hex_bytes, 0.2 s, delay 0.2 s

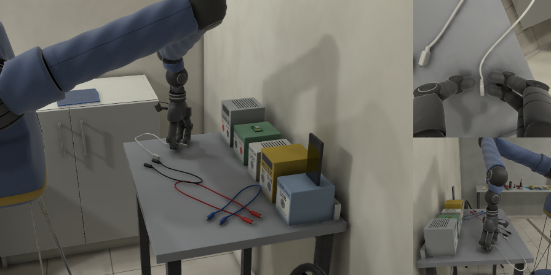R -103 771 1651, 0 100 0, 33 0 94, 20, tips 0 -23 159, 15 20 160, -15 20 160. Camera 778, 0 41 91, 100 0 0

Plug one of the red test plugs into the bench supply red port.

6E166F76A708739754D3E800800800800800800800800800
